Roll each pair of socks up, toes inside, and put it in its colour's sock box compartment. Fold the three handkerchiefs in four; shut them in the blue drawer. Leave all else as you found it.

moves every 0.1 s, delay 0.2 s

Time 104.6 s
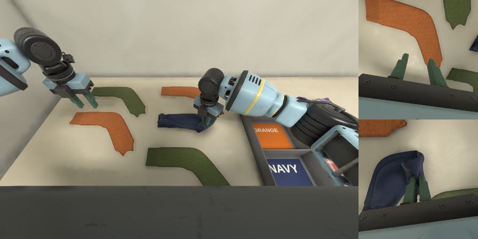C554 R531624333507599492568490428007e589570292 L415594332500600500600500498043e369542270 E500554

R496500505497497496500
R492501508494496494500
R491502509493495492500
R491503509493494491500
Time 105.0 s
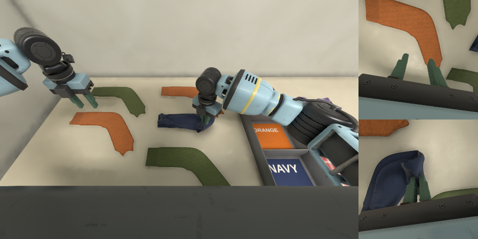C554 R530624335511599489570484430007e583569295 L415594332500600500600500499043e369542270 E500554

R491504509492494491500
R491505508493494491500
R491506507493495492500
R492508507494496492500
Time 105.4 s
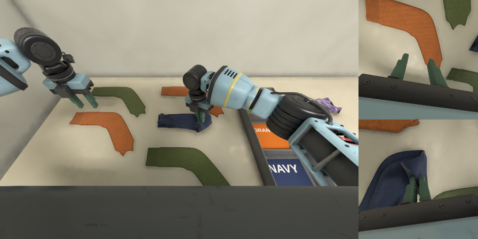C554 R526625339523595480572470438007e571567298 L415594332499600500600501498043e369542270 E500554

R492509507494497492500
R494509505495497493500
R496506503497498495500
R499504501499499497500
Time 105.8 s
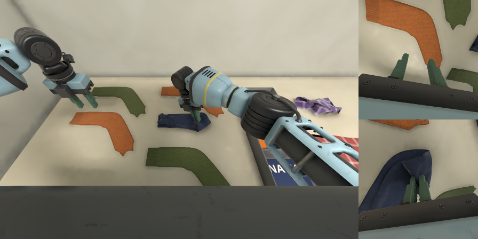C554 R523628341535589472571455446007e552566298 L415594332499600500600501498043e369542270 E500554

hold
hold
hold
R498499501500500500506
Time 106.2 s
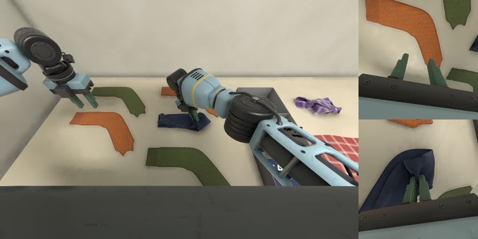C554 R522630342540587470570450449007e542566296 L415594332500600500600500498043e369542270 E500554

R497499502500500500518
R496498503
R497498502500501500500
R498499501
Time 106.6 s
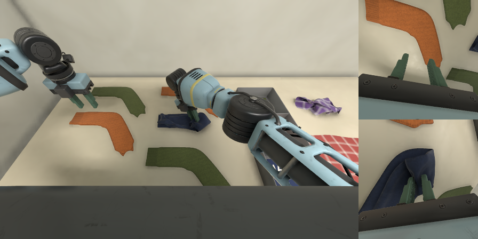C554 R521630343540587470570450449025e539565296 L415594332500600500600500498043e369542270 E500554

hold
hold
hold
hold
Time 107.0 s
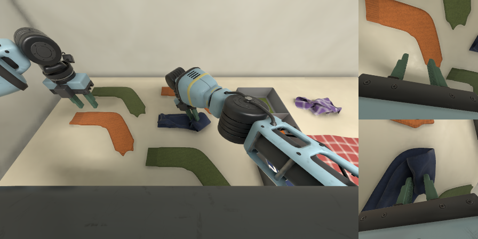C554 R520629343540587470569450448025e537565295 L415594332500600500600500498043e369542270 E500554

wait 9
R496497503501500502503
R493494506503500505507
R493490506506500508500
R496487504508500510500
R500485501508500512500e553496510
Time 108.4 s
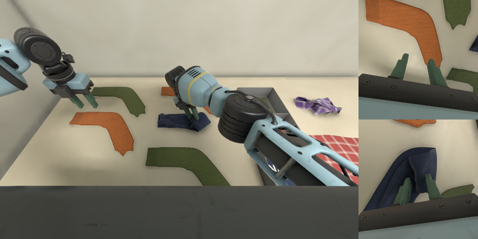C554 R518628345536589473572455447032e543564297 L415594332500600500600500498043e369542270 E500554

R502484499509500513504
R504484497509500513500
R505486496509500513500
R507490495509500513500
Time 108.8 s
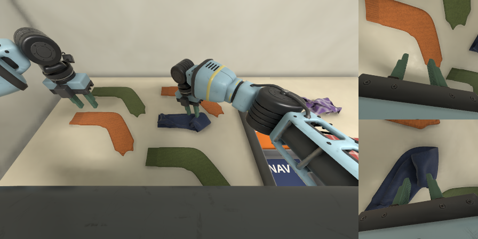C554 R518621345520597486578476442036e566563299 L415594332500600500600500498043e369542270 E500554

R508494494508500513500
R509496493508500512500
R511498492508500512504
R514498490508500512500
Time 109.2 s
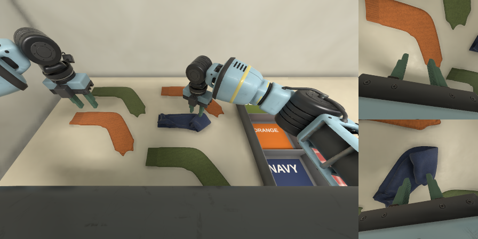C554 R521617343501600499580499441036e584565296 L415594332500600500600500498043e369542270 E500554

R516498488508500511500
R515499489507501510500
R512499492505500508500
R507500495
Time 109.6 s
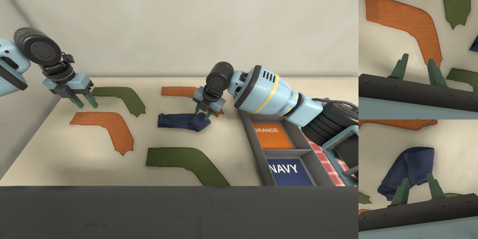C554 R527616338485598512579520442040e601569287 L415594332500600500600500498043e369542270 E500554

R502500498501500501500
hold
hold
R500503501501502501500
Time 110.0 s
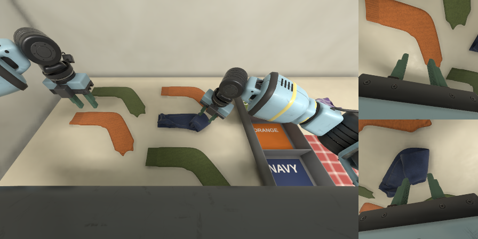C554 R530616336479597516578526443040e605570284 L415594332500600500600500499043e369542270 E500554

R500507501502504503500
R500512501503507504500
R500516501504509505500e508508491
R499517501505509506500
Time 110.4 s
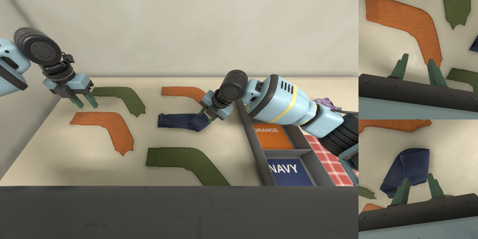C554 R530618336478596518575528441040e606571283 L415594332500600500600500498043e369542270 E500554

R500516501505509506500
R500513500504507505500
R500509500503505503500
R500505501502503502500
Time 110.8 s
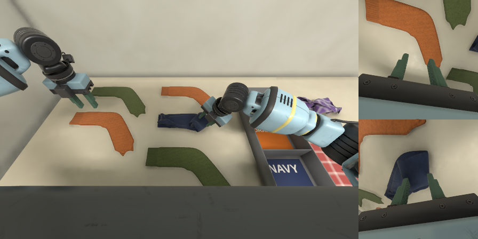C554 R529625337473592528563539433040e609576278 L415594332500600500600500498043e369542270 E500554

hold
hold
hold
R500502500
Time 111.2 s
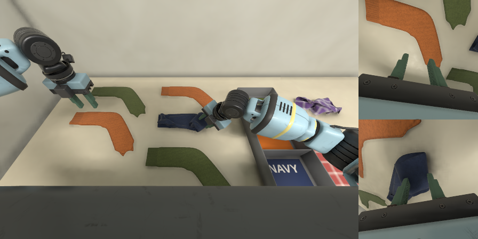C554 R530627337472591532560543432040e610577277 L415594332500600500600500498043e369542270 E500554

R500504500
R499506500
R500506500
R500506500
R500506500
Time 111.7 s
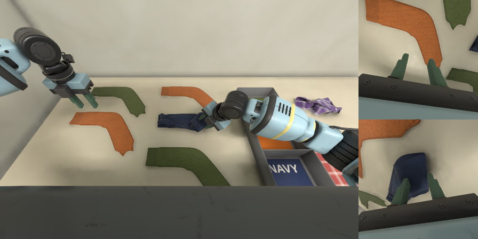C554 R529629337472591532560543432040e609578277 L415594332500600500600500499043e369542270 E500554

R500506500
R500505500
R500505500
R500506500
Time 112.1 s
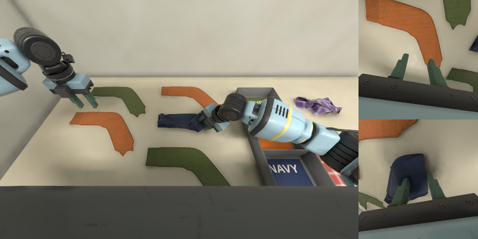C554 R529631337472591531560542432040e609579276 L415594332500600500600500498043e369542270 E500554

R500506499
R500506499
R500500500
hold
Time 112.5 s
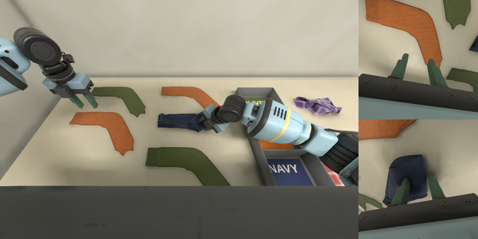C554 R529633337472590532560543432039e609580276 L415594332500600500600500498043e369542271 E500554

hold
hold
hold
hold
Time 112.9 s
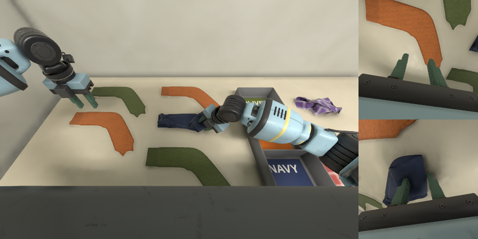C554 R529633337472591532560542432040e609580276 L415594332500600500600500498043e369542270 E500554

hold
R500501500
R500502500500500500491
R499502501
R498501502500500500490
R498500503
R498501503500500500490
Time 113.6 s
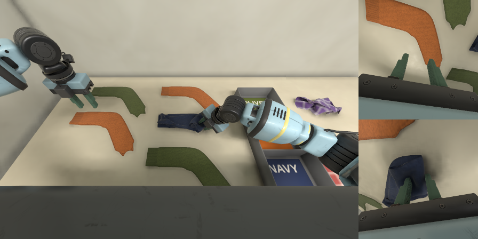C554 R529633337472591532560542432024e608580276 L415594332500600500600500498043e369542270 E500554

R498501502500500500490
R498501502500500500494
R498500502500500500494
R498501502500500500494
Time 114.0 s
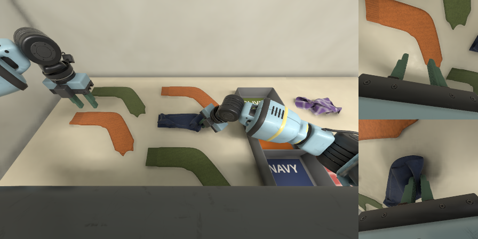C554 R528633339472591532560542432012e607581277 L415594332500600500600500498043e369542270 E500554

hold
hold
R500501500
R500502500
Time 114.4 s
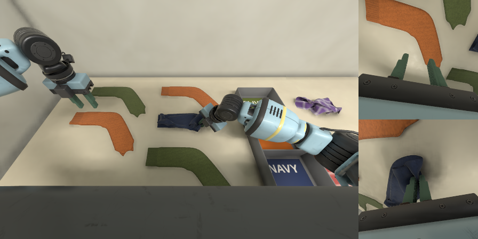C554 R528633339472590532560543432007e607581277 L415594332500600500600500498043e369542270 E500554

hold
hold
hold
R500498501498499497500
R499495502495498495500
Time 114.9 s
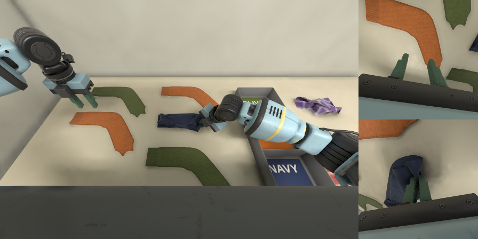C554 R528634339471590532560543432007e607581277 L415594332500600500600500498043e369542270 E500554

R498491503493497493500
R497488503491495491500
R496487503491494490500
R496488504492493490500
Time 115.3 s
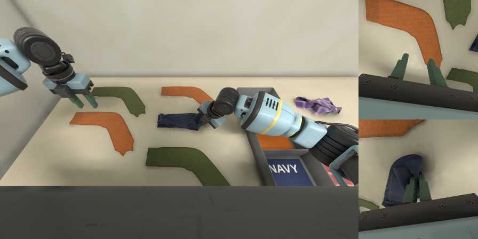C554 R527631340478595523565532431007e603579281 L415594332500600500600500498043e369542270 E500554

R495489504494491490500
R493490503496489491500
R491491503497489490500
R490492503497489490500
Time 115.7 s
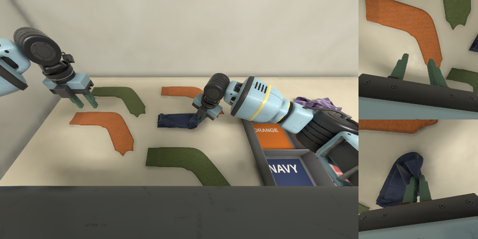C554 R525625342491599510578513439007e592572290 L415594332500600500600500498043e369542270 E500554

R488492503497488490500
R487494502496488491500
R488495502497491492500
R492497501498494494500
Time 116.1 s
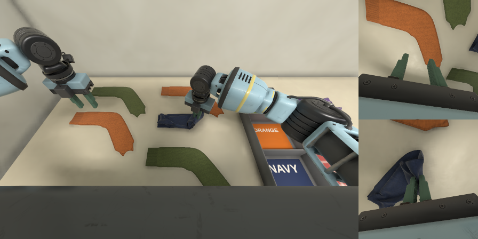C554 R520622343505600505588498453007e581567296 L415594332500600500600500498043e369542270 E500554

R496499501
R499499500500499500500
R500500500
hold
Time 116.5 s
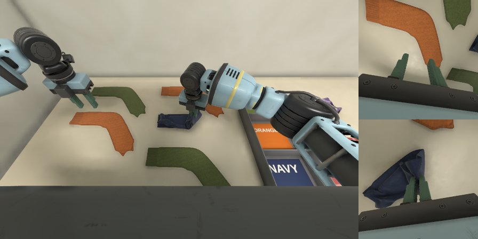C554 R518621343510599503590493458007e576566297 L415594332500600500600500498043e369542270 E500554

hold
hold
R497500501500497498500
R495500501500494496500
R492501502501491494500
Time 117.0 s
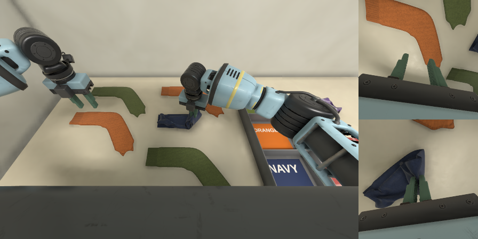C554 R518621343510599503591493458007e575566297 L415594332500600500600500498043e369542270 E500554

R489502503501488493500
R488503503501487493500
R489504502501487493500e480493503
R490504502501488492500
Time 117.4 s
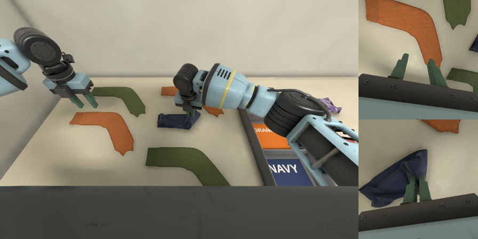C554 R514622344518598506595484472007e567564299 L415594332500600500600500499043e369542270 E500554

R490504503501488492500
R490506502501489493500
R490506501501491494500
R490508501501492494500
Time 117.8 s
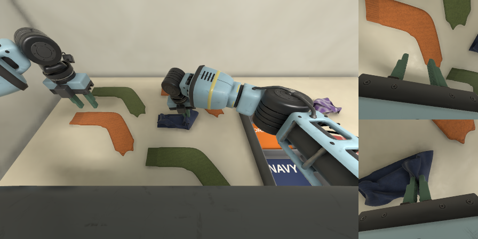C554 R509624346528595511596473489007e559563299 L415594332500600500600500498043e369542270 E500554

R491510501502492494500
R493509501502493495500
R495506501501495496500
R497503500
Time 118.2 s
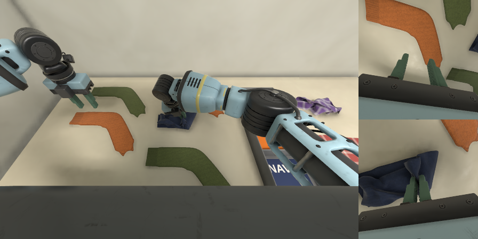C554 R506627346535592517594465500007e552564299 L415594332500600500600500498043e369542270 E500554

hold
hold
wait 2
R498500500500500500505
R497499500500500500518
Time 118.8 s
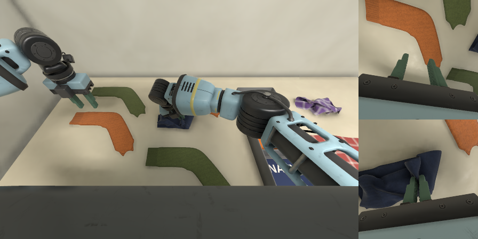C554 R504629346537591518593462502007e550564298 L415594332500600500600500498043e369542270 E500554

R496499500
R496498500
hold
hold
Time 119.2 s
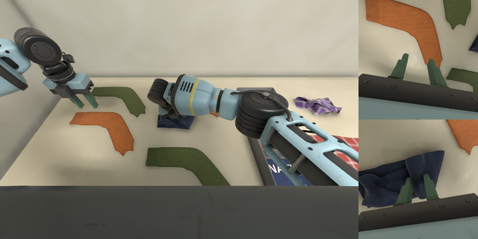C554 R503628346537591518593462502025e548564298 L415594332500600500600500498043e369542270 E500554

hold
hold
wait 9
R496497500501500503503
R493493500501499507507
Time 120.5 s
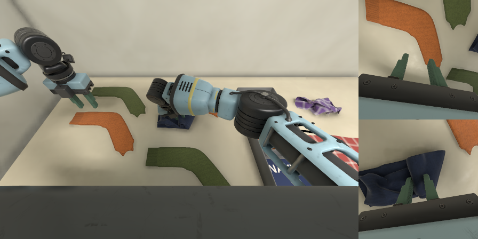C554 R503628346537591518593462502025e548564298 L415594332500600500600500498043e369542270 E500554

R494488500500499510500
R496485499499500513500
R500482500497501514500
R505482501495501514504
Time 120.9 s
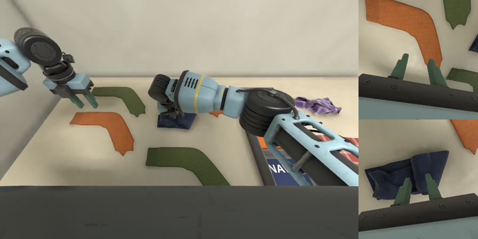C554 R500623346523595519597476503032e555563299 L415594332500600500600500498043e369542270 E500554

R507484501494501514500e529496502
R508488501494501514500
R510492501495503514500
R512496501496505513504
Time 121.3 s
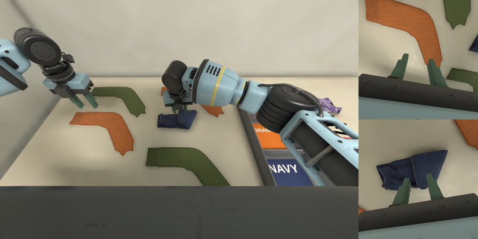C554 R503616346503599512600497502036e567561300 L415594332500600500600500498043e369542270 E500554

R513498500496506513500
R515498501496506513500
R518499501497506512500
R519499501497506512500
